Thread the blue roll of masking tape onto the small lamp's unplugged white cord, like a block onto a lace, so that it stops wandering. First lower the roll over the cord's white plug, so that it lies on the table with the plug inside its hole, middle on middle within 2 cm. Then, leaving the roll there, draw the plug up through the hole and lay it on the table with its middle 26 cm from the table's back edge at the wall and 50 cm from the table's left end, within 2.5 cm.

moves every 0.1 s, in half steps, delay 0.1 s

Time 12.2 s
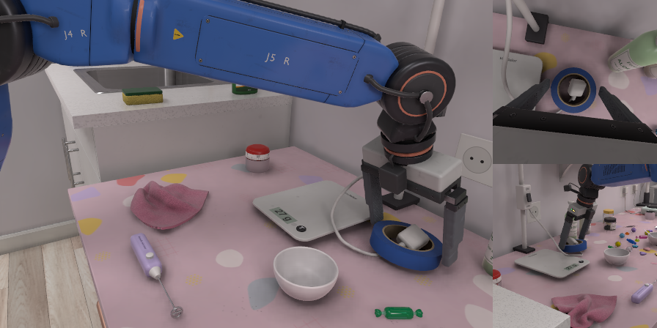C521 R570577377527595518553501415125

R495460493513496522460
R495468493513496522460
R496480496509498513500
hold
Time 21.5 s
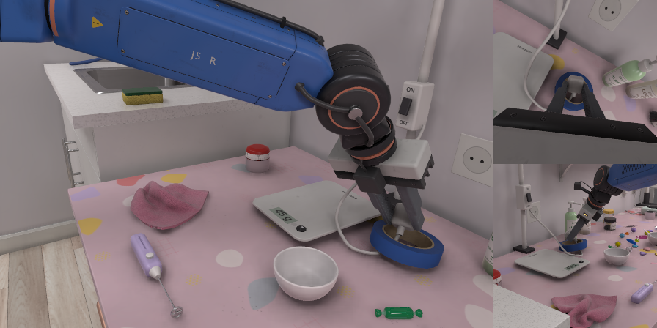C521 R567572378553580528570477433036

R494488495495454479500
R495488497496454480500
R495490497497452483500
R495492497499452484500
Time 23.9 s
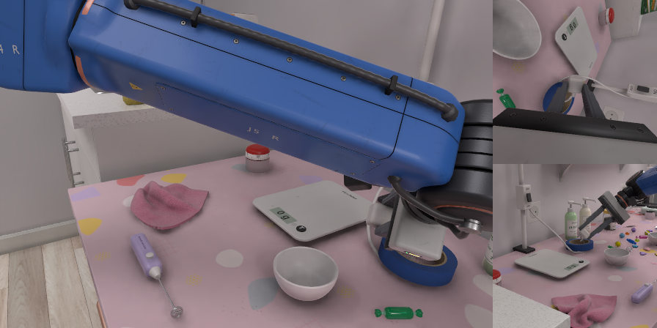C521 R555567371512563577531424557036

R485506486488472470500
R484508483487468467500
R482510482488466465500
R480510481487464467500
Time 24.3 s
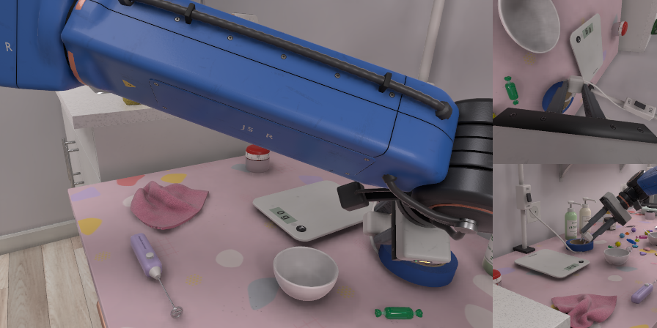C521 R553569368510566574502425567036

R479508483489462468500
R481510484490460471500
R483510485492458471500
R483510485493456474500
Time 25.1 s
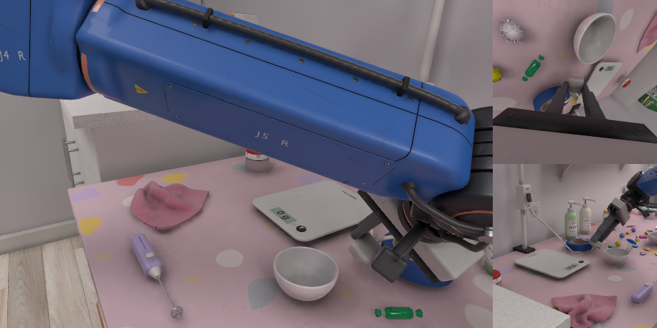C521 R547574363496573568440443557036

R492502498488452488500
R494500499487452491500
R496498500481454493500
R496498500477454493500
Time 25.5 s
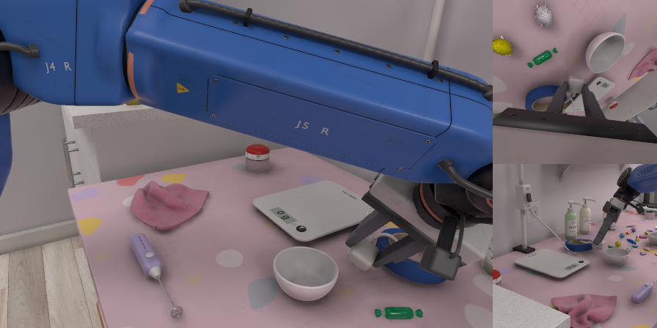C521 R545576363480580557418455534036

R496496500475456492500
R496498498472458493500
R496498498473458491500
R496498500471458490500
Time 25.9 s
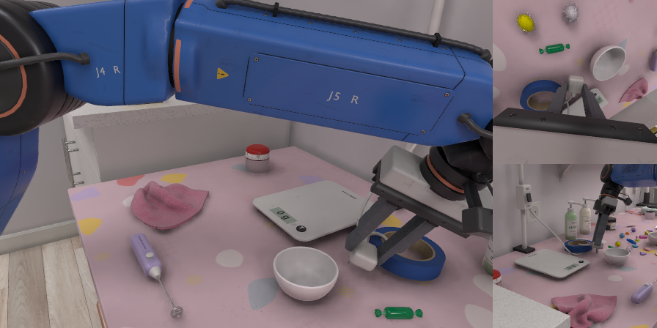C521 R545576363470590533408464515036

R496498498472458488500
R496498498471458486500
R497498496472458484500
R496498498473460482500
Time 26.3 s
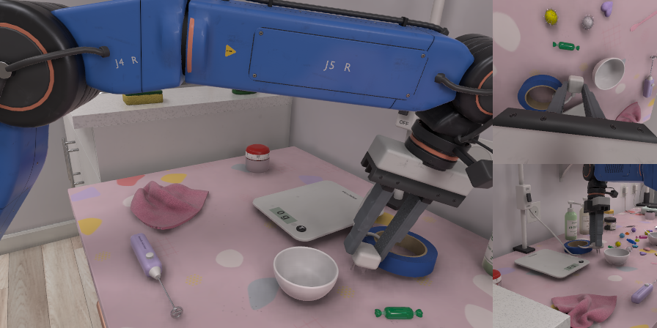C521 R545576363472596506404473493036

R497498496474460480500
R497498496475458479500
R497498496478458478500
R496500498478460478500
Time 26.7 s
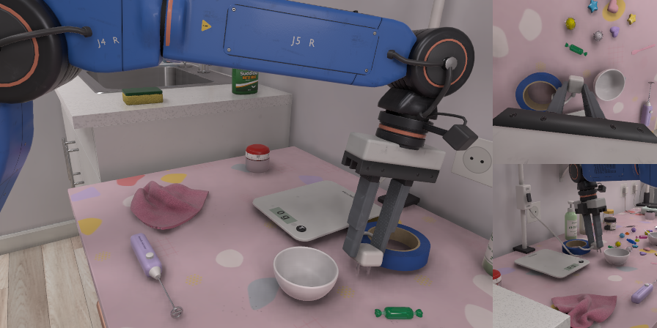C521 R545577362485598486406482473035

R497500496482468482500
R496498498487476485500
R499498497494484490500
R496498498496490494500
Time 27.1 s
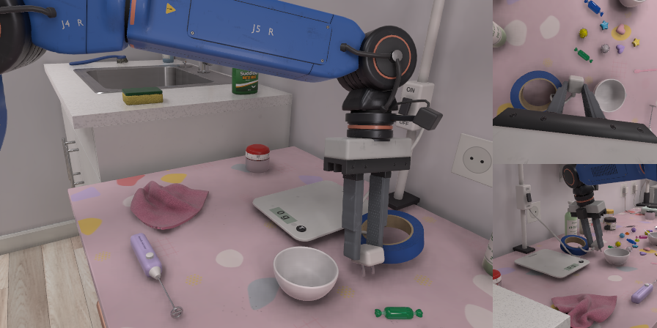C521 R545577362502596472412489454035

hold
R496498498496496498500
R496498498496496498500
R496496498497496496500
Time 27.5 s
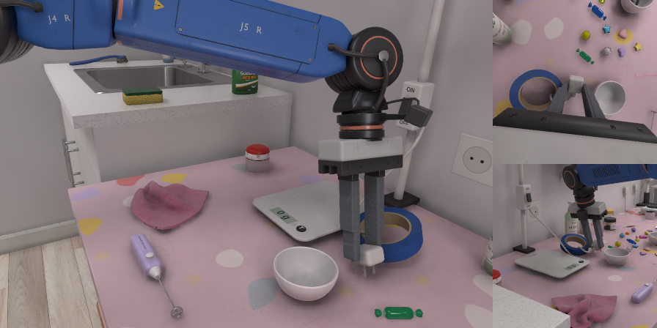C521 R545577362507595470414491449035

R496496498499496497500
R498496499498496499500
R499498497496496498500
R499498497496496498500
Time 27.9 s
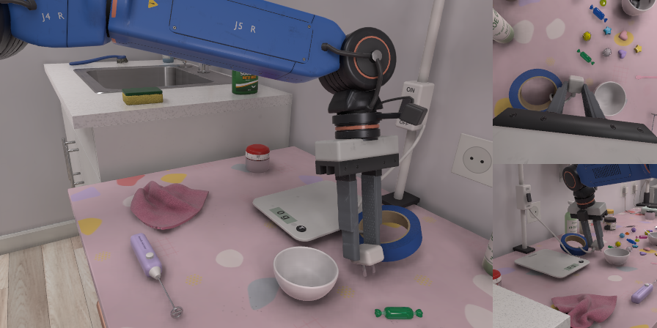C521 R545577362509595470415492448035

R496496498497496496500
R496496498499496497500
R496496498498496499500
R498496499498496499500
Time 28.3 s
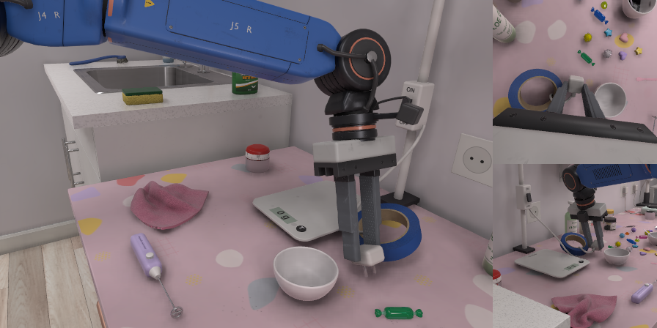C521 R545577362512594469416493446035

R498496499
R496496498498496499500
R496498498498496499500
hold
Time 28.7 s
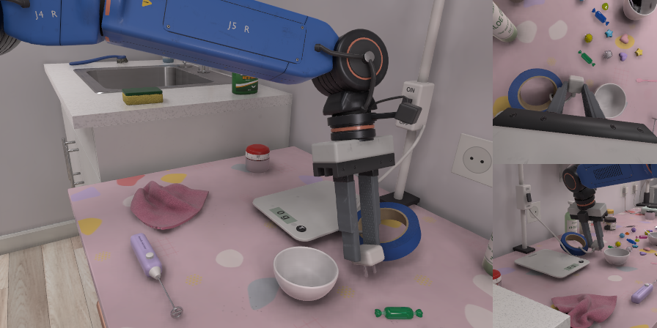C521 R545577362513594468417492444035

R498496499498498499500
R498496499498498499500
hold
R498496499499498497500
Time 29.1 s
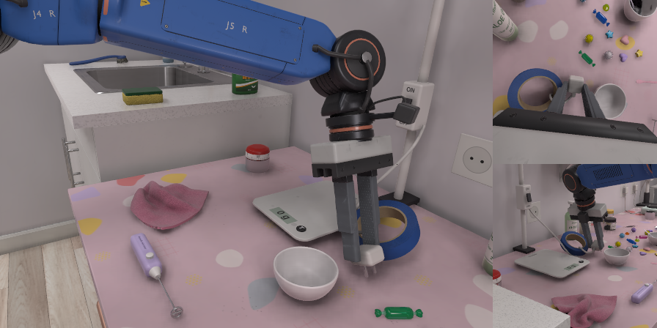C521 R545577362513594468418493444035

hold
R497496496498498499500
hold
hold
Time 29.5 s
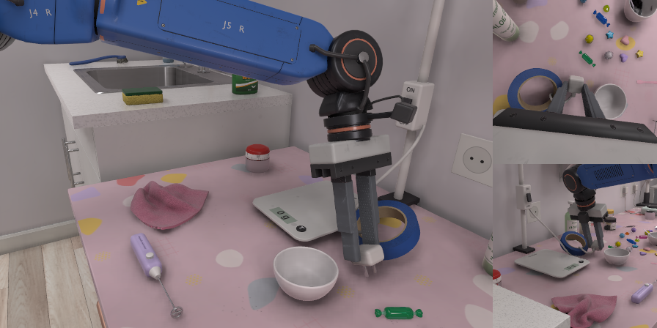C521 R545577362515594468418493443035

R498496499
R498496499498498499500
hold
hold
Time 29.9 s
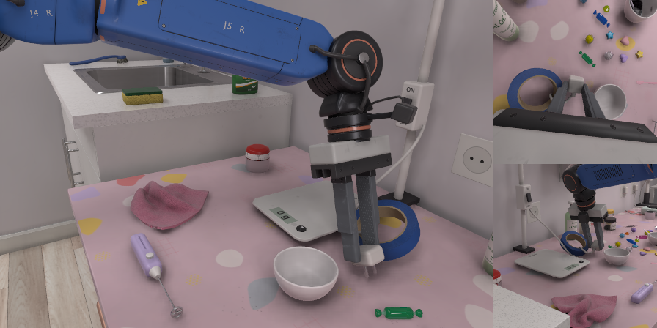C521 R545577362515593468418493443035

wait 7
R498498499
hold
R498496499500500500500
hold
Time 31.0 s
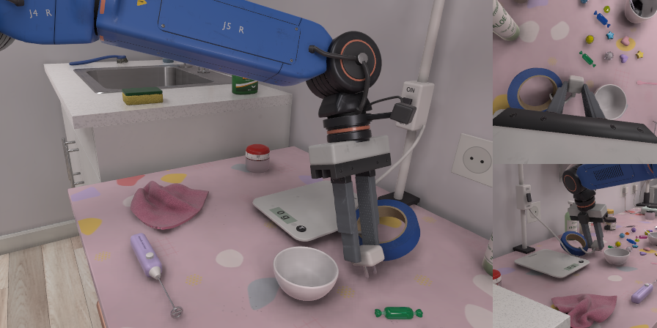C521 R545578362515593467419493442035

hold
hold
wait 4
R498498499
R498498499500502500500
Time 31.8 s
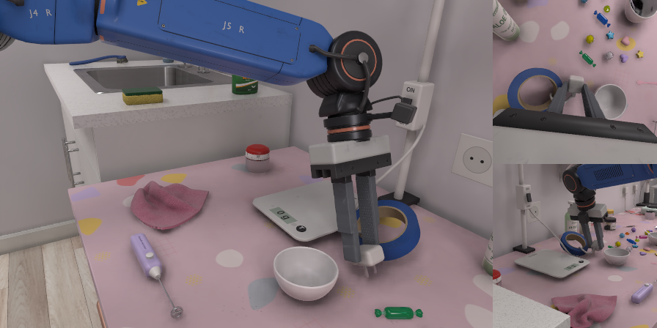C521 R545578362515593468418493443035

hold
hold
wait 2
R498496499
R498496499499500502500
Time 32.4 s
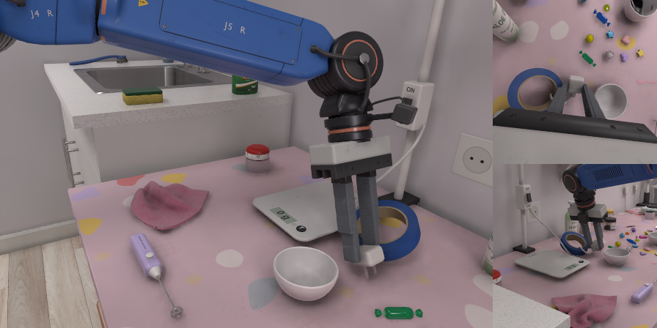C521 R545578362515594468418494443035

hold
R498496499500502500500
hold
hold
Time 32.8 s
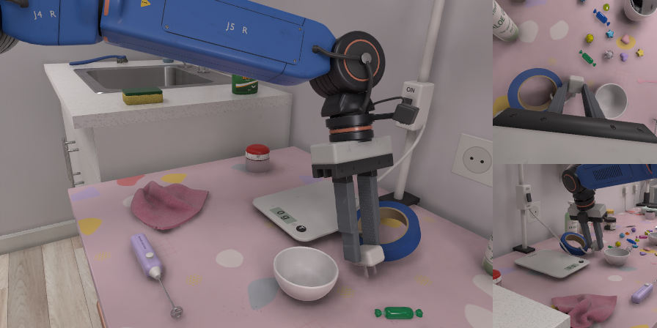C521 R545578362514594468417493444035

hold
hold
R498496499500502500500
hold
R498498499
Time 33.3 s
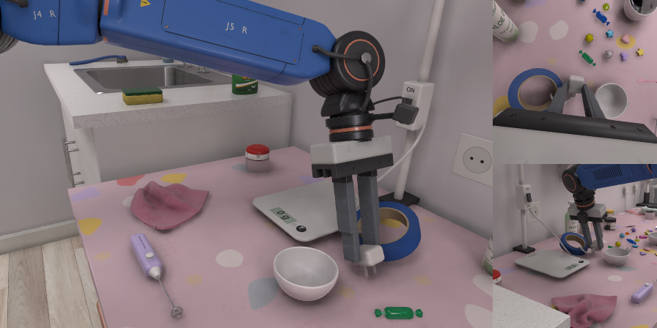C521 R545578362514594468417493445035

R497498501499502502500
R498498504501510503500
R500498509503520504500
R501500512506530505500
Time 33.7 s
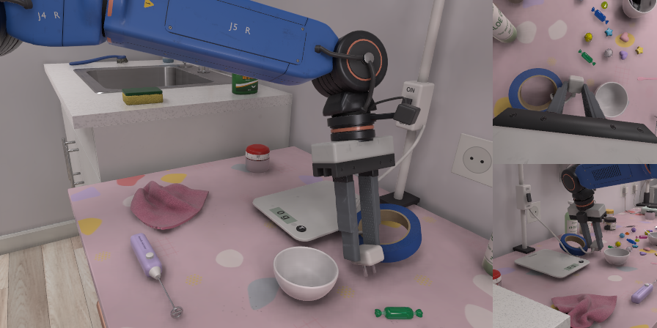C521 R545578362512594468415493448035

R503502513508536506500
R503502513510538507500
R501500512512538508500
R502500510513538506500
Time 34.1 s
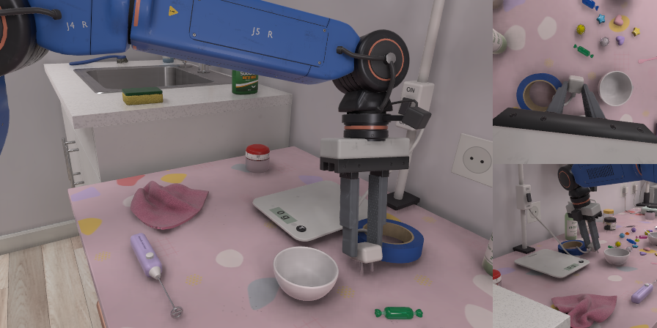C521 R546578366499596473405491471035

R503500508513540504500
R502498510513540504500
R502498510516538504500
R501498507516538504500
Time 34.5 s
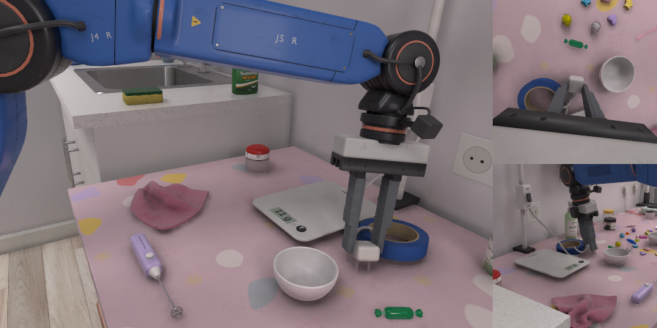C521 R546579367491598482401490494035

R502496505517538502500
R501496507513534500500
R500496504512526499500
R499496502507516499500
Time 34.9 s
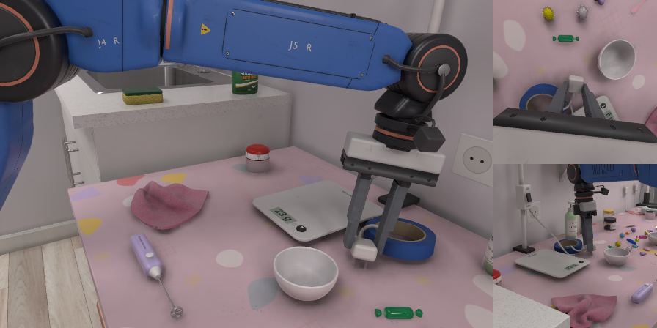C521 R547579369487599497403487521035

hold
hold
R498496499500500500519
hold
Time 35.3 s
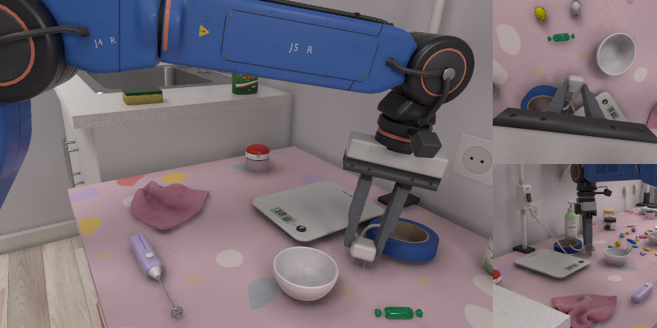C521 R547579369487599501404487525035

hold
hold
hold
hold
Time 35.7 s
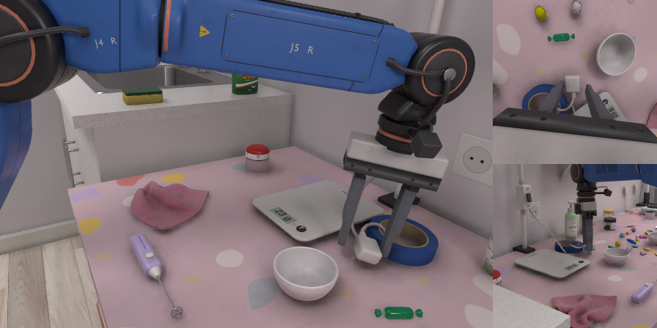C521 R547579369486599501404487525054

R498492499
R501476498
R503458499
R503442499
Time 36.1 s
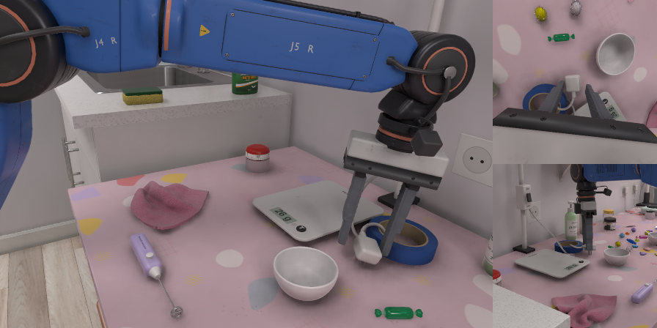C521 R548576369486599501404487525054

R501436498501500498500
R499436497500500491500
R496440498500500482500
R494440499502500474500
